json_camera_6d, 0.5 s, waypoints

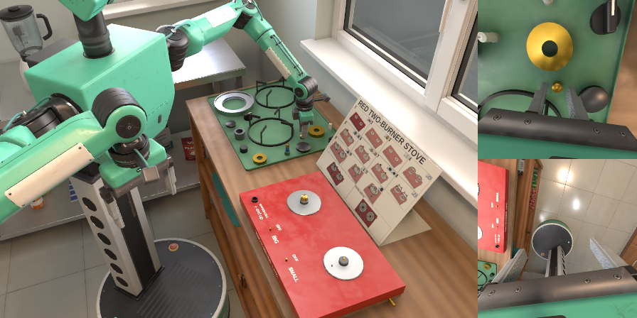R -180 87 798, 5 76 65, -73 48 -49, 110. L 261 -109 1680, 6 76 65, 11 64 -76, 34. Base. Camera 1055, -6 -76 -65
{"right": {"position": [-0.180, 0.087, 0.798], "rotation": [0.686, 0.447, -0.574, -0.726, 0.479, -0.494], "gripper": 0.110}, "left": {"position": [0.261, -0.109, 1.680], "rotation": [0.992, -0.116, 0.050, 0.113, 0.641, -0.759], "gripper": 0.034}, "base": [0.000, 0.000, 0.000]}

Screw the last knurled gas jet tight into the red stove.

{"right": {"position": [-0.180, 0.087, 0.798], "rotation": [0.686, 0.447, -0.574, -0.726, 0.479, -0.494], "gripper": 0.110}, "left": {"position": [0.261, -0.099, 1.688], "rotation": [0.992, -0.117, 0.048, 0.113, 0.641, -0.759], "gripper": 0.034}, "base": [0.000, 0.000, 0.000]}
